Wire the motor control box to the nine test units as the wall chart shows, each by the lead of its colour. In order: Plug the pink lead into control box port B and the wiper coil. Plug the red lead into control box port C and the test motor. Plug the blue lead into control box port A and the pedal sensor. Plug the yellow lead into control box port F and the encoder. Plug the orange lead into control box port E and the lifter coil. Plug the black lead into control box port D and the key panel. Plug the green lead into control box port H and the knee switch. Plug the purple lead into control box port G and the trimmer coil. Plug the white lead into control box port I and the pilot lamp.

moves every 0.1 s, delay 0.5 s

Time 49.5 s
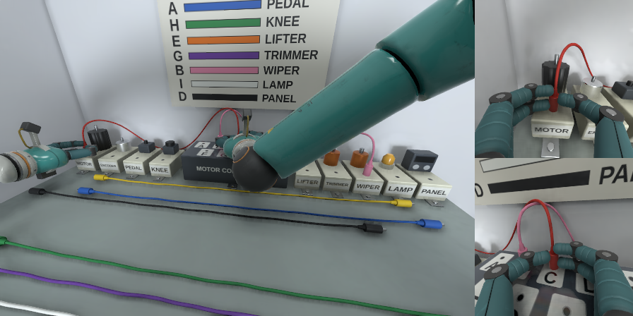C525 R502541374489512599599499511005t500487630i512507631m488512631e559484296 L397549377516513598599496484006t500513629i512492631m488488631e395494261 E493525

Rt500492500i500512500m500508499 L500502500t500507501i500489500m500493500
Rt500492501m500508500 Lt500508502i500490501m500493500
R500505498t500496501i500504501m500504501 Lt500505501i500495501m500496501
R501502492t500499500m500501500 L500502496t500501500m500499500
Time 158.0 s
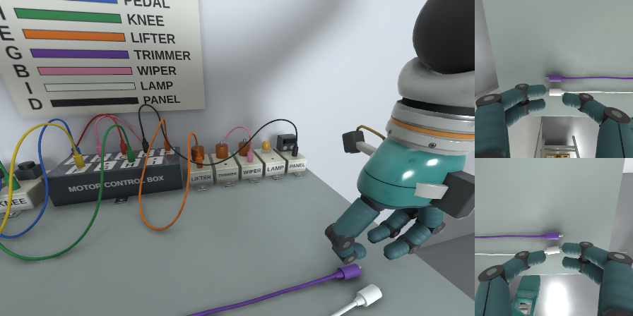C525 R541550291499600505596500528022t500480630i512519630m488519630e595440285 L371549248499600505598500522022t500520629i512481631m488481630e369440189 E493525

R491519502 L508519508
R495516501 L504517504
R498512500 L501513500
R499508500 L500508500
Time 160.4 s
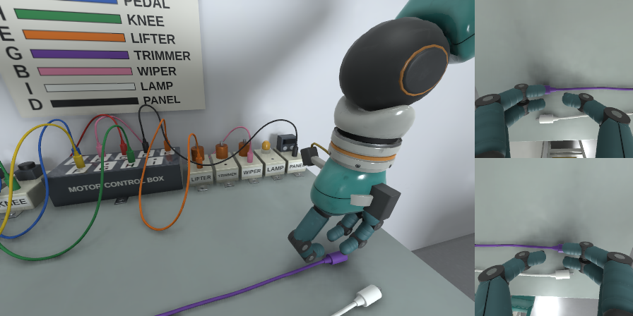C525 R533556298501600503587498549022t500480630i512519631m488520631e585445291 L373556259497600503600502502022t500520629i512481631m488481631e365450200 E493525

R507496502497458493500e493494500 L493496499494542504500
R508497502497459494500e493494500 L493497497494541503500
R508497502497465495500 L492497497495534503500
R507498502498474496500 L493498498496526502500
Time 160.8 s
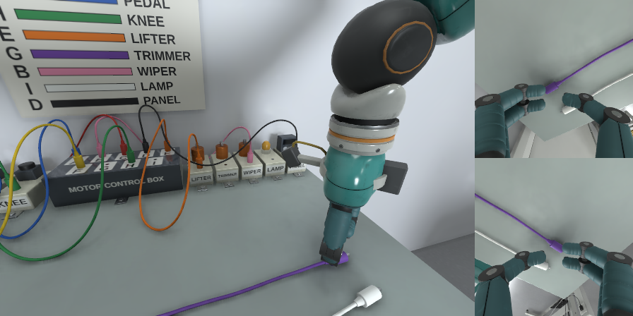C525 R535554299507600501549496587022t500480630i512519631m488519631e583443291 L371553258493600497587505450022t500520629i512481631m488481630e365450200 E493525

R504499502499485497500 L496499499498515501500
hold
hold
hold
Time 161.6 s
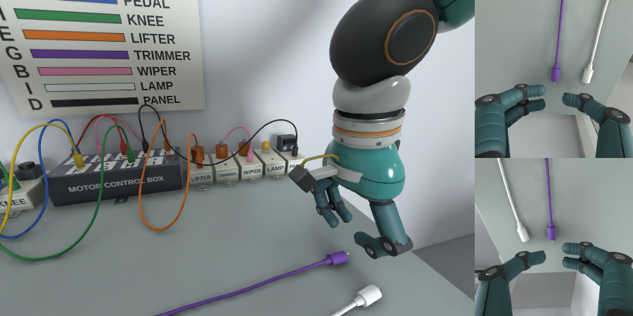C525 R540552300517598505472500596022t500480630i512519631m488519631e581440291 L366551257483599496525500403022t500520629i512481631m488481630e365449200 E493525

R494519497 L507518501
R497515499500499500500 L503515500
R499511499 L501511500
R500509500 L500509499
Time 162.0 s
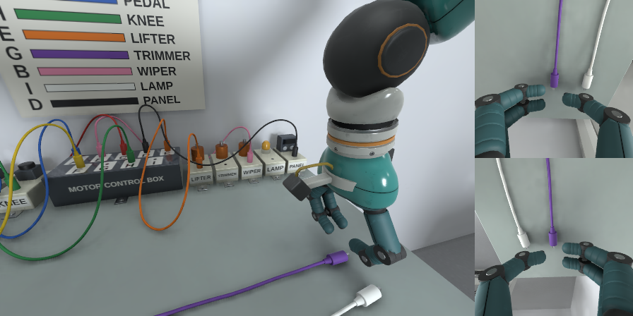C525 R538556299516599505471500596022t500480630i512519631m488519631e578443292 L369555258483599497522500402022t500520629i512481631m488481630e365451202 E493525

R500508500 L500507500e500501506
R500506500 L500506500
R500503500 L500503501
Ri500500501
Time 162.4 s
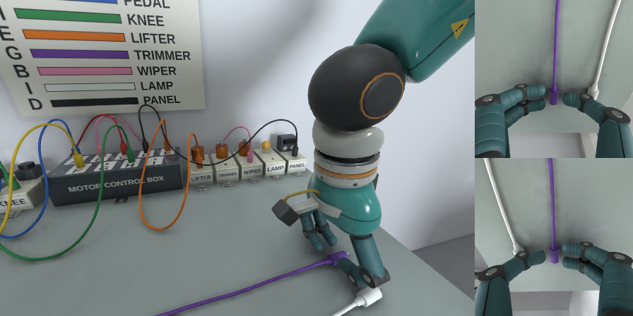C525 R536562298517598505469500595022t500480630i512519631m488519631e575448294 L371562258483599497520500402022t500520629i512481631m488481630e364455205 E493525

hold
Li500501501
R501502499t500504500i500497501m500496500 Lt500496500i500504501m500504500
Rt500505500i500496501m500495500 L500502499t500495500m500505500
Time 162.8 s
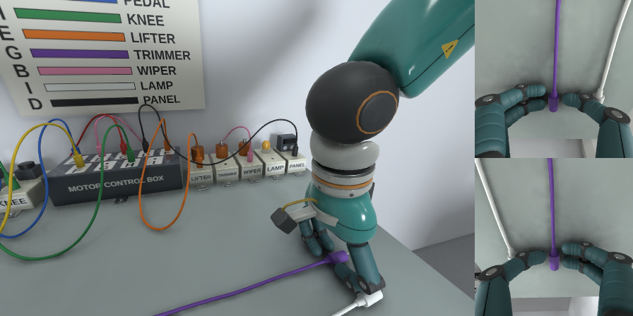C525 R536564298516599505469500595021t500480630i512519630m488519631e574450295 L371564258483599497520500402022t500520629i512481630m488481630e364456206 E493525

R502502499m500495500 Li500505500
Rt500504500i500496501m500495500 L500502499t500497500i500504501m500505500
R502501500i500496502m500495500 Lt500497500i500504501m500505500
Rt500498500m500500499 Li500504501
Ri500496501m500500499 Lt500502500i500504501m500499500
Ri500496501m500501499 Li500504501
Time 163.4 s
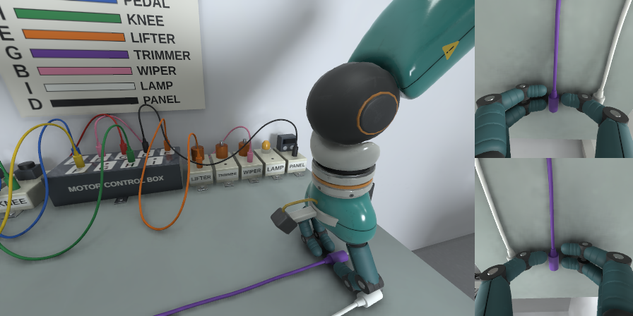C525 R536564298516599505469500595017t500483630i512517629m488517631e574450295 L371564258483599497520501402017t500518629i512483630m488483630e364456206 E493525

Ri500496501 Li500504501
Ri500496501 Lt500496498i500501500m500503499
Rt500504498i500499500m500498499 Lt500489494i500505497m500509496
Rt500511494i500495497m500492496 Lt500483490i500509494m500514493
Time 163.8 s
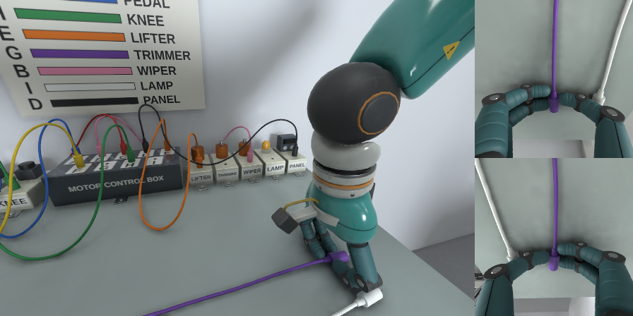C525 R536564299516599505469500595011t500485630i512512630m488514631e575450295 L371564258483599497520501402010t500515630i512488630m488487631e364456207 E493525

Rt500517490i500491494m500488493 Lt500483489i500512493m500514492
Rt500517489i500488493m500486492 Lt500484490m500514492
R501500499t500516490m500487493 L500499500
R501495499e498494498 L501492500i500512494
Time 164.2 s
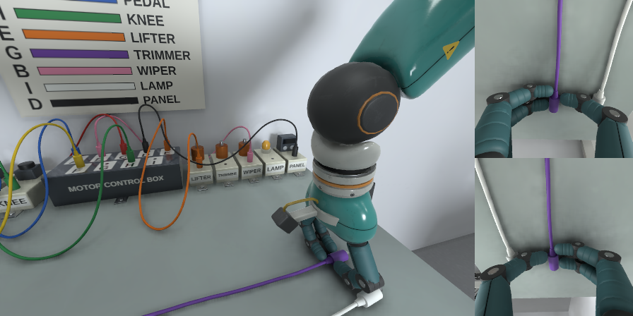C525 R536564299516599505469500595011t500483630i512509630m488514630e575450295 L371564258483599497520501402011t500517630i512491630m488486631e364456207 E493525

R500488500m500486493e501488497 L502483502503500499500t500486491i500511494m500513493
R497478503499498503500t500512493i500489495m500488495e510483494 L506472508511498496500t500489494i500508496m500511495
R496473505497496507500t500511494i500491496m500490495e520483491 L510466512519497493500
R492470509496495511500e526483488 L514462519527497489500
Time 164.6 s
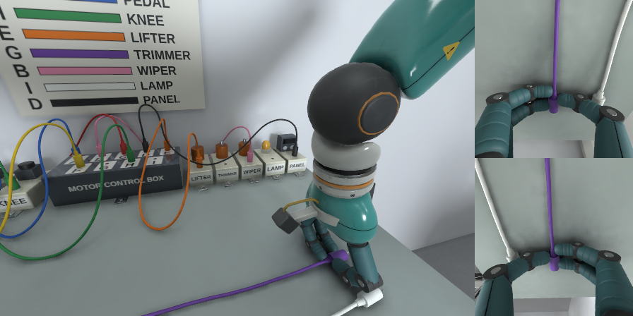C525 R536564299516599505469500595006t500487628i512509629m488513630e575450295 L371564258483599497520500402006t500513628i512491629m488488630e364456207 E493525

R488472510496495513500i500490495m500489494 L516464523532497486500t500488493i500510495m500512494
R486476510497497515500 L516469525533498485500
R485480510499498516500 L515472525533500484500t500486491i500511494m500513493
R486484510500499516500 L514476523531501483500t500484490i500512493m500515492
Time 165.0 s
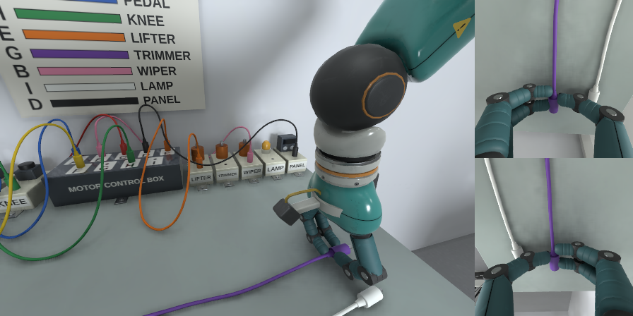C525 R536558299513599504468500595006t500487628i512509630m488512630e579443292 L373556260487599507522510403006t500513628i512491629m488488630e366448198 E493525

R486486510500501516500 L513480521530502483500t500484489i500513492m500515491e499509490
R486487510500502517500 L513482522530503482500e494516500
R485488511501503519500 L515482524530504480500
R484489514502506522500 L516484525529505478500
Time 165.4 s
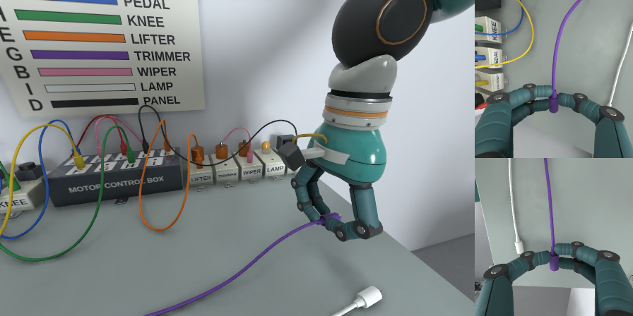C525 R530547303493600500462497593006t500487629i512508630m488512630e590441288 L380541271505586550531546417006t500513629i512491630m488488631e370439186 E493525

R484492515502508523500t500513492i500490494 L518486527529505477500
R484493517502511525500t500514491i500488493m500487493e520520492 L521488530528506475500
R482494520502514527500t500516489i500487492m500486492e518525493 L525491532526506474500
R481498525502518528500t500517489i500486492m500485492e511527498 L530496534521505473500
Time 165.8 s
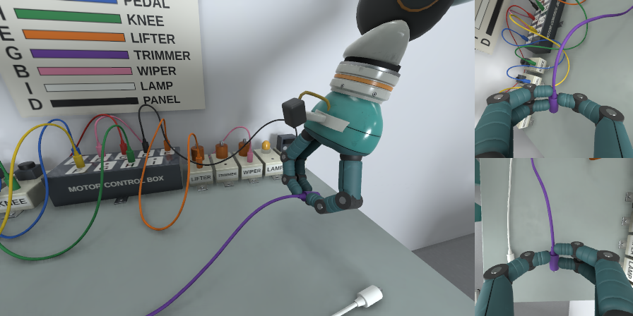C525 R523540307469595501465488593006t500487629i512508630m488512630e600444284 L386530282525552581545568442006t500512629i512491629m488488631e368443187 E493525

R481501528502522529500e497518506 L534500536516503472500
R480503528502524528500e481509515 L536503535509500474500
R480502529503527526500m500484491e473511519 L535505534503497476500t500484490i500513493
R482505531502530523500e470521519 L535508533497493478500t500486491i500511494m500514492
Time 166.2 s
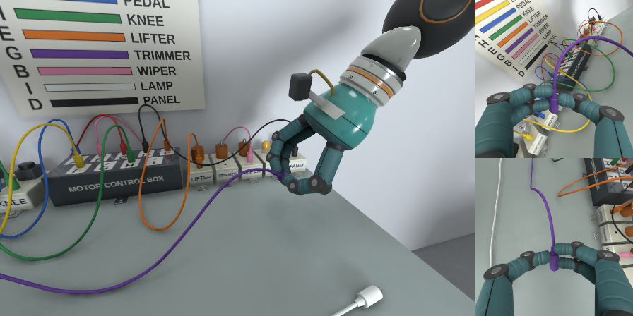C525 R516536313442581508481477596006t500487629i512508630m488512630e607450282 L393524292541510591563569464006t500512629i512491629m488488631e364453202 E493525

R484508531502531521500e468531519 L535510533492489480500t500486492m500513493
R484509531502533518500 L533509533487485482500t500485490i500512493m500515492
R484511530502534516500 L531511534483483484500t500484489i500513492m500516491
R484509530502535514500 L527510537479479487500
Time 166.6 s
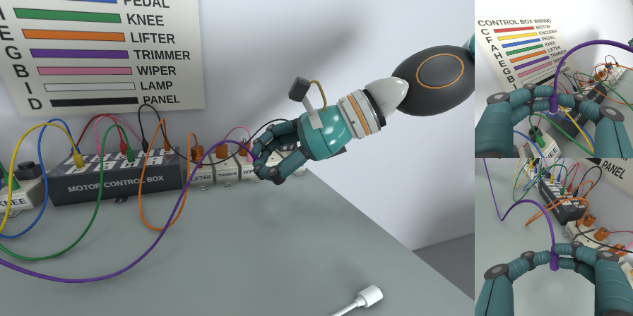C525 R507535325420552532521475594005t500488629i512508630m488512631e606457284 L407522307541472587585546475006t500512629i512491629m488488631e366473224 E493525

R485511530502535512500 L522512539476477490500e526507536
R487510527501528508500 L514511537477478493500e527501536
R489508524501519505500 L505510535481481495500e525498530
R491505520501511502500 L498508529487488497500
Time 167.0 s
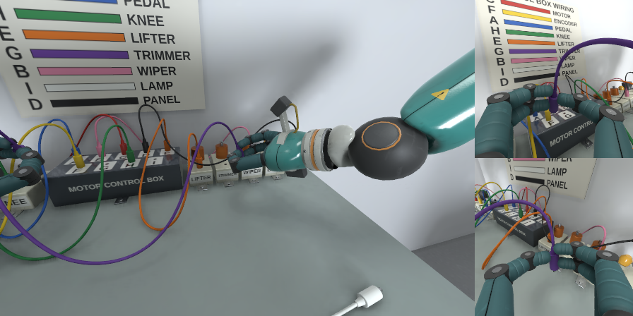C525 R499537342435524572572488569005t500487629i512508630m488512631e588473293 L423527323514474596599512489006t500513629i512491630m488488631e374487240 E493525

R493504516500504501500 L496506523494495499500
R496503510t500515489i500487492m500486492 L496504514
Rt500513492i500490494m500488494 Lt500485490i500511494m500514492
L499500501t500488493i500509496m500512494
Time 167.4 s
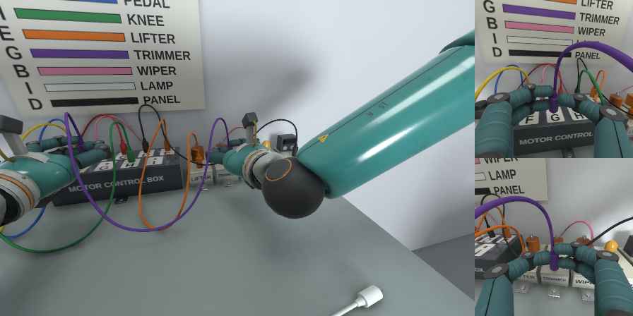C525 R495541355469515594595499531005t500487629i512508630m488512631e570488295 L431532340482506598598500518006t500513629i512491630m488488631e386489254 E493525

hold
Li500509495
L500500500t500487492
R500500499
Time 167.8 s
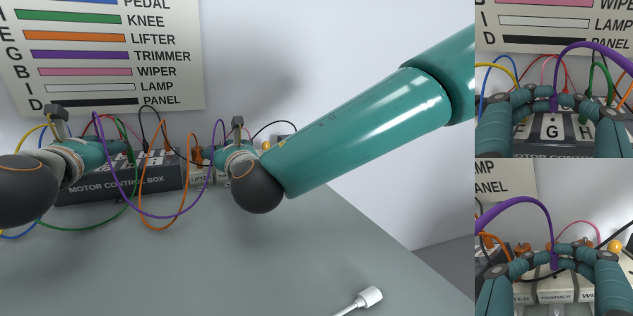C525 R493543361475514596597500525005t500487629i512508630m488512631e566490294 L429535348475514596597500525006t500513629i512491629m488488631e389489257 E493525

R502500497501500500500
R504501495
R504504494502500500500
R503505495
R502508496
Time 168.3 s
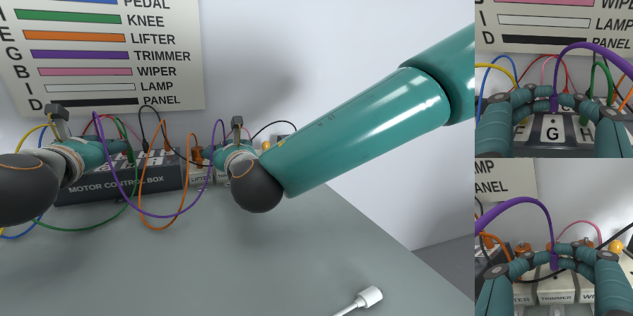C525 R493543361475514596597500525005t500487630i512508631m488512631e566490294 L429535348475514596597500525006t500513629i512491630m488488631e388489257 E493525

R501507499
R498505502
R496502505 L500501500
R496501505 L500502499
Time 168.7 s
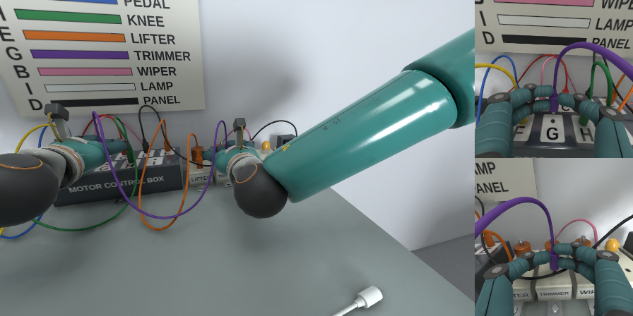C525 R494543359475512596597500525005t500487630i512508631m488512631e567491294 L429534348475514596597500525006t500513629i512491630m488488631e388489257 E493525

R496501504 L500505498500500501500
R497500504 L500507498
R498500503 L500508499
R499501501 L501506500
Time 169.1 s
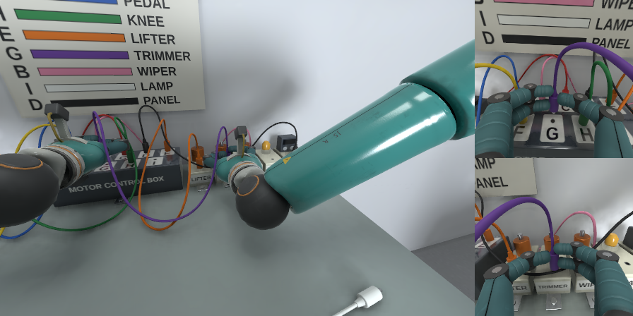C525 R494546359475512596597500525005t500487630i512508631m488512631e566493293 L429534348475514596597500525006t500513629i512491630m488488631e388489257 E493525

R500502500 L501506500
R501504500 L500505500
R500505500 L499505500
R500506500i500489493 L500505500
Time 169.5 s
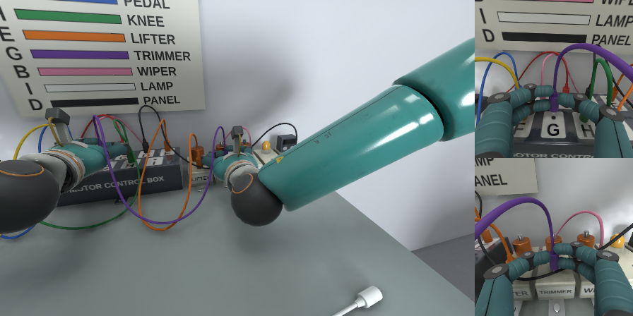C525 R493547361475512596597500525005t500487630i512508631m488512631e565493293 L429536347475514596597501525006t500513629i512491630m488488631e389490257 E493525

R500506500t500515490i500488493m500486492 L500506500t500486491i500511494m500513493
Rt500517488i500486491m500485491 Lt500484490i500512493m500515492
Rt500518488m500484491 Lt500483488i500513492m500516490
hold
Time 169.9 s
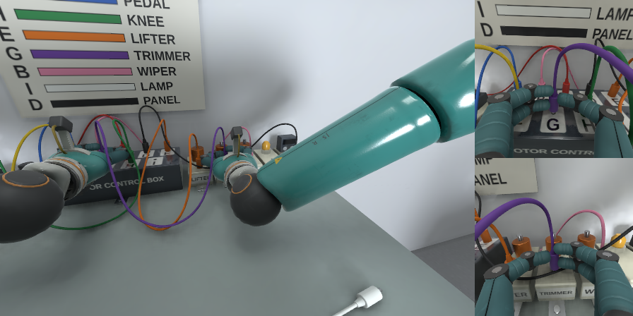C525 R493547361475511596597500525006t500487630i512508631m488512631e564494293 L429539347475513596597501525006t500513629i512491630m488488631e390492257 E493525

Ri500485491 Lt500482488
R500505500 L500504500i500513492
R500507499 L500507500
R500510499 L500510500
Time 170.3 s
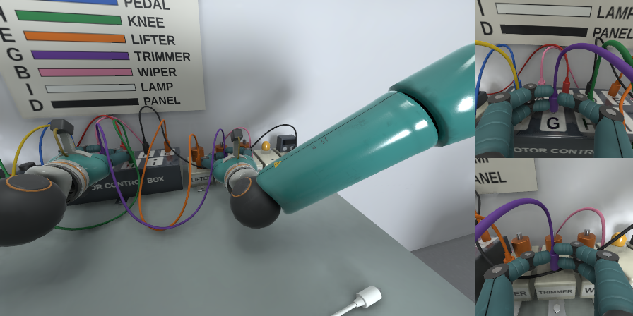C525 R493548362475511596597500525005t500487630i512508631m488512631e564495293 L429540348475513596597501525006t500513629i512492630m488488631e390493257 E493525

R500513499 L499512500
R500514499 L499513500
hold
R500509500
R500506500 L499505500
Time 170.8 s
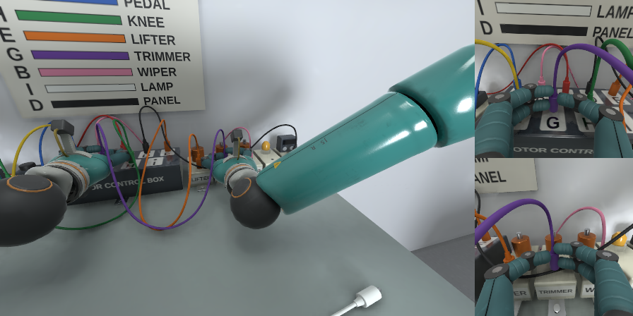C525 R493548362475511596597500525005t500488630i512508631m488512631e563495293 L429540348475513596597501525006t500512629i512492630m488488631e390493258 E493525

R500503500 L499502500
R500501500 L499500500
R500499500 L499499500
hold
